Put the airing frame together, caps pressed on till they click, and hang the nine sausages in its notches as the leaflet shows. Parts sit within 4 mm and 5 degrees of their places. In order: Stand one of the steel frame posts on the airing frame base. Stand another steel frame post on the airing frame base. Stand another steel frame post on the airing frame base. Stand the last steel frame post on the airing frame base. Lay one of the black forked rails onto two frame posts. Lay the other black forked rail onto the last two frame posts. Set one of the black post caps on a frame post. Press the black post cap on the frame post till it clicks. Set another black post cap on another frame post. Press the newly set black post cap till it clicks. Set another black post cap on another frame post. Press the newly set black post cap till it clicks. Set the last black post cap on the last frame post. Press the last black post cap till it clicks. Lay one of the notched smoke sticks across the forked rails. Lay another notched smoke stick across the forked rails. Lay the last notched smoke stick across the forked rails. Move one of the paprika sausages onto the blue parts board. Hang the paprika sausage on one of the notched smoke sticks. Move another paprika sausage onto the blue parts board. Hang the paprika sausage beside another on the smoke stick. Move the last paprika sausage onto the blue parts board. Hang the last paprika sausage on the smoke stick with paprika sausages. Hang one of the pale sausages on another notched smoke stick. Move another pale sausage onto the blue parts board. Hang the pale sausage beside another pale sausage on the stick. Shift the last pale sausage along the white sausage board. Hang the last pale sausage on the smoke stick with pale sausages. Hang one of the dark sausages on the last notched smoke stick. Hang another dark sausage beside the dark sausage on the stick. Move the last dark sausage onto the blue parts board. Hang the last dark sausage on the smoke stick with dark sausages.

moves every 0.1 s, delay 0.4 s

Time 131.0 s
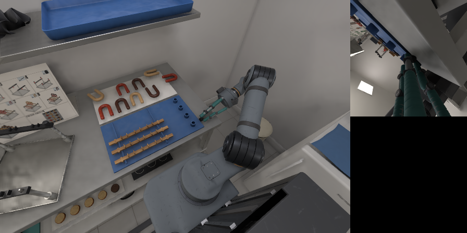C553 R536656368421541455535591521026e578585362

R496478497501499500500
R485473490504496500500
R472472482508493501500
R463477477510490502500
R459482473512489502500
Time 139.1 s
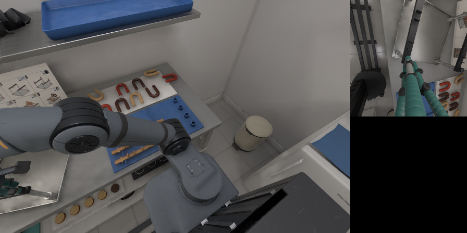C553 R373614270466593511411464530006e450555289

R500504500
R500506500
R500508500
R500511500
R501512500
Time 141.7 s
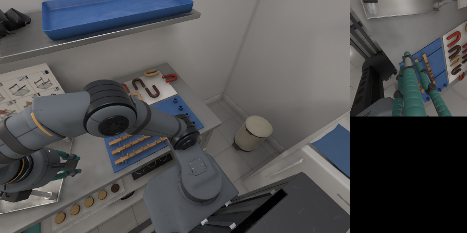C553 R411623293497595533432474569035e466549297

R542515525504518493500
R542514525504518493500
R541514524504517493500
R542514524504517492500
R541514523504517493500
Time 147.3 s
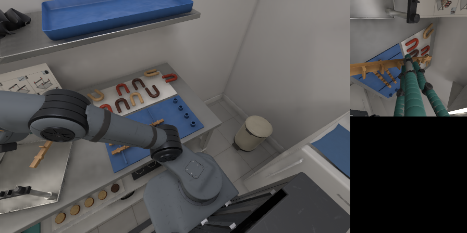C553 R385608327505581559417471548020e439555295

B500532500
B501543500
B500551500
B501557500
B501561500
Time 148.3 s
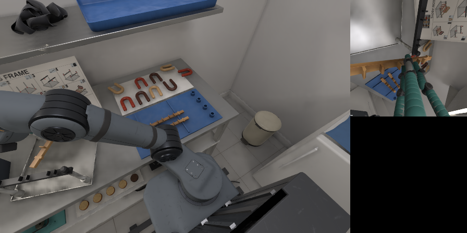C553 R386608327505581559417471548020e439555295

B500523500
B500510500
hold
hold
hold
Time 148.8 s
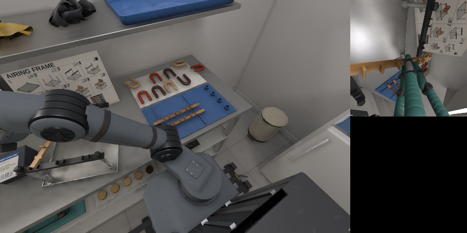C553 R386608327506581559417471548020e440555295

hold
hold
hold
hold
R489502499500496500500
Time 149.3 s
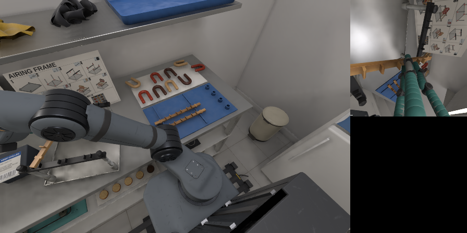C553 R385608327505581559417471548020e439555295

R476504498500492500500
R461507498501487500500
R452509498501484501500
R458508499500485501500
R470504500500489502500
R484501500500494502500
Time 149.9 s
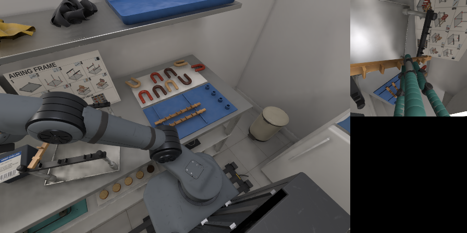C553 R378609326501581559413471541020e433559293

hold
hold
hold
hold
R505501499498499499500
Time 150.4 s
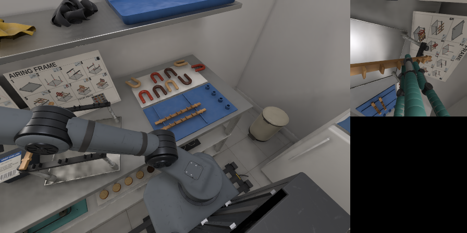C553 R362612326489580558407470523020e427564292

R510501498497499499500
R511501499496500499500
R509502498496500499500
R505504499
R502504499
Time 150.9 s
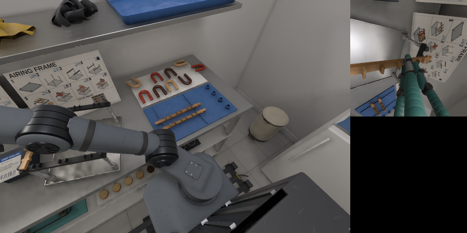C553 R364612326489581557407471523020e430562293

R500505500
R500507500
R500507501
R500506502
R499504503
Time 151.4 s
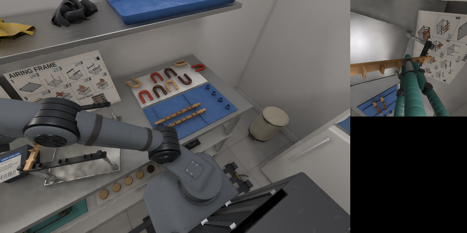C553 R367614325489584554407473524020e432561295

R499503503501500500500
R500503502502500500500e500506501
R500503500503500501500e501505499
R500504500503500501500
R501505499502500500500
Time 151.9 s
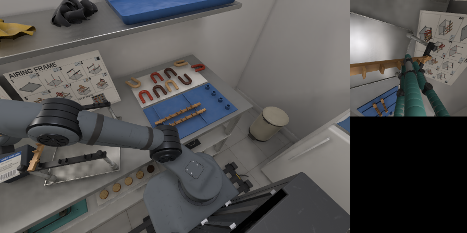C553 R366617326489584554407473524020e432562296

R500505499
R500504499501500500500
hold
hold
hold
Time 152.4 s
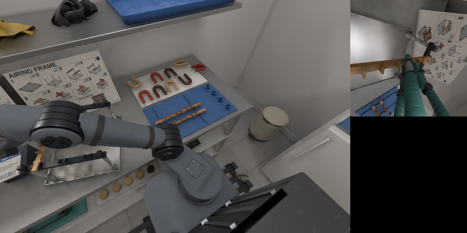C553 R366619326488581558407471522020e432564295

R500504500499500500516
hold
hold
hold
hold
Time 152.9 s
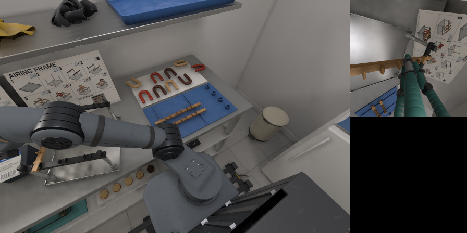C553 R366619326488580559407470522020e432564295

hold
R500496499
R501489498
R503481497501501500500
R507475497501502499500
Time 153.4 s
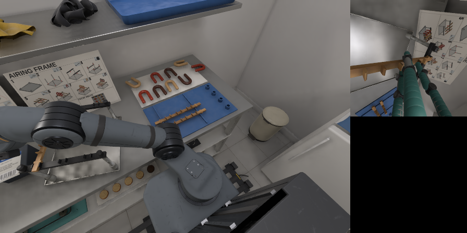C553 R366620326488581558407470522036e433564295

R518479501501504499500
R532491508503508499500
R544502514504511498500
R550509515504512498500
R552512515504513498500e525494513
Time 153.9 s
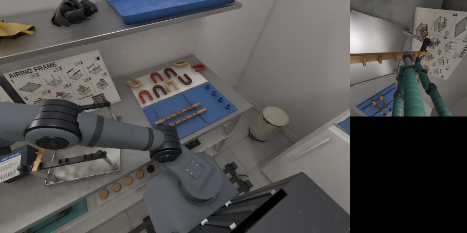C553 R371610325490580559408471525036e435559294

R554513516504514497500
R554513517504514497500
R554513516504514497500
R554513516504514497500
R554514516504514497500
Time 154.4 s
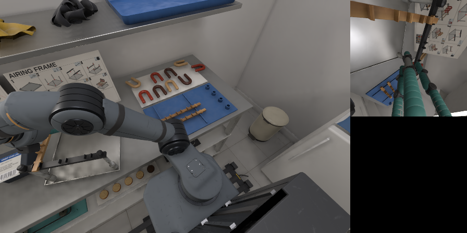C553 R397614333506575566415470542036e449554300

R555514516503514497500
R554513515503514497500
R554513516504514497500
R553513515504514498500
R554513515504515498500
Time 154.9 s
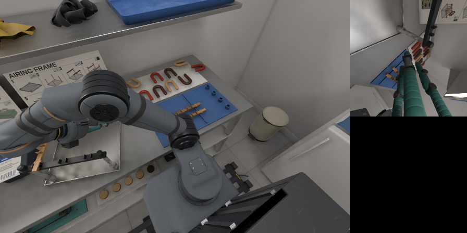C553 R427622342526569568426469560036e461551306

R554513515503514498500
R554513515503514497500e517506512
R553512515504514497500
R553512515504514498500
R552513515503513498500
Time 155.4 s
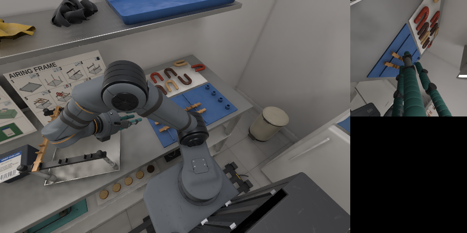C553 R453628350544563564441466573036e469550311

R552512514503513498500
R553512514504513499500
R551512514504513499500
R549512514503512498500
R541510512503510498500e514508514
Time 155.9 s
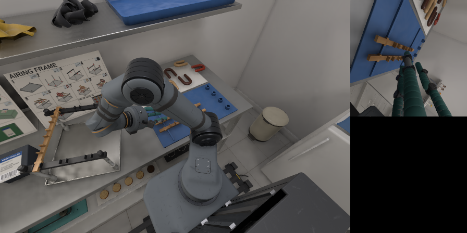C553 R486637359563555554461462584036e479552319

R529506508502508499500e512507511
R517503503501505500500e506503507
Re501499503
hold
R500500500
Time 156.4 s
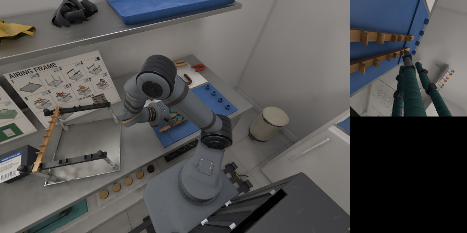C553 R509642366575550544477457587036e485555325

hold
R500503500
R498508500
R497515499
R497522498
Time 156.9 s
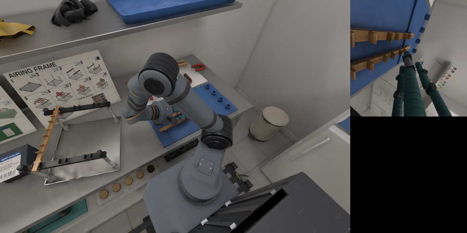C553 R512642366576550542480457588036e486555328

R497522498
R498517499
R499511500
hold
hold
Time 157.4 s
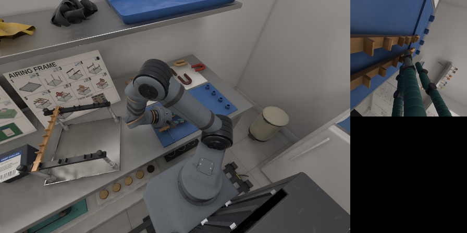C553 R511650366576549542480457588036e482560328

hold
hold
hold
hold
hold
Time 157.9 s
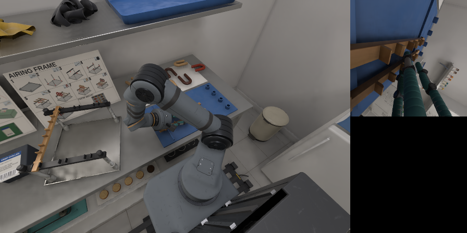C553 R510654366576550542480457588036e479563329

R500499500500500500477
hold
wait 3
R500499500
R500491500
R498482500
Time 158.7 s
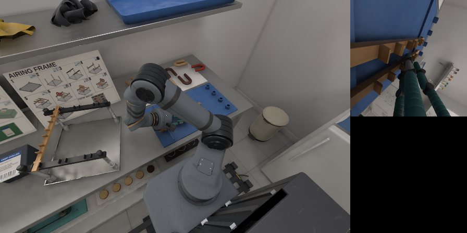C553 R510653366576550542480457588021e479563329

R490474497500497500490
R479469494501493499500
R465472491501489499500
R454477488501486499500
R449480486501485499500e486498477
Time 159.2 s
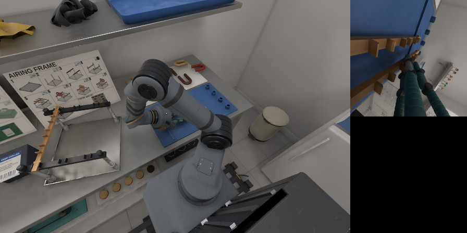C553 R508646365574551543478457588020e482557327

R447482485501485499500
R449482485501486499500
R448481486501485499500
R448481486500485500500
R448481485500485500500
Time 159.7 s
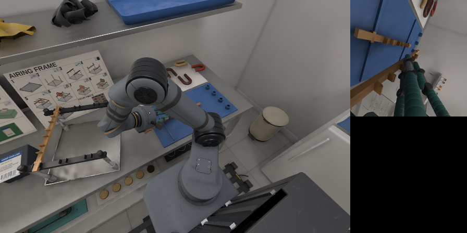C553 R485634359562550561457456579020e478553316

R448480485501486500500
R448480485502486500500
R448480484501485499500
R448480484501485499500e488502486
R448482485501485500500
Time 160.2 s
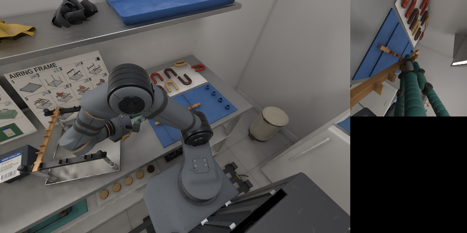C553 R459624351545551574439457567020e472550309

R447485485501485500500
R445490484501484500500
R445494483501484501500
R445496483501484501500
R445498483501483500500
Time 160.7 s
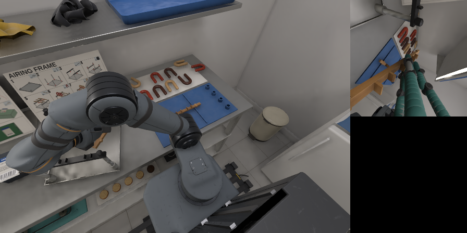C553 R428612342521550584422457546020e461550300

R444502483501483500500
R446504483500484501500
R457504486500487501500
R470504491500490501500e492510495
R484502496
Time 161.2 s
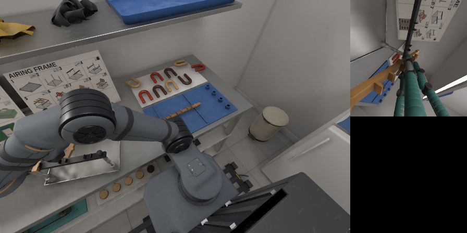C553 R397610332496549587412457520020e451554291

hold
R499500500
hold
hold
hold
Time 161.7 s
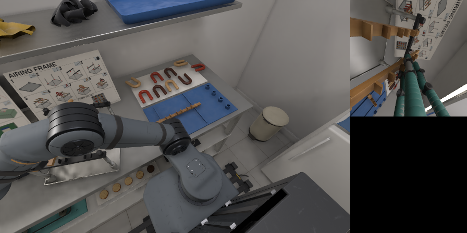C553 R384611328484549586411456508020e446558289

R505500500498500499500
R509501500496499499500
R510502501496499499500
R508503501497500499500
R504504500
R501504500499500500500
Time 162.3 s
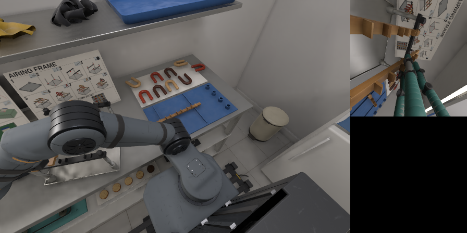C553 R385611328483551584410457508020e449556290

R501505500
R501507501
R500507501
R499506501
R499504502
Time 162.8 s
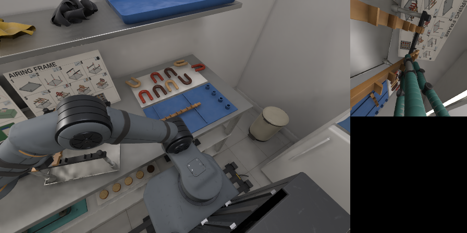C553 R388613328483554583410457510020e451556291

R499503503501500500500
R500503502502500500500
R500503501503500501500
R500504500503500501500
R500505499502500500500
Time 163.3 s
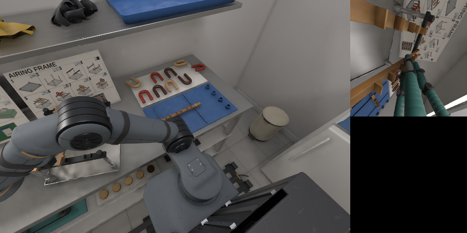C553 R387616329483553583410458509020e450557291

R500505498502500500500
R500505498
hold
hold
R500505499499500499516
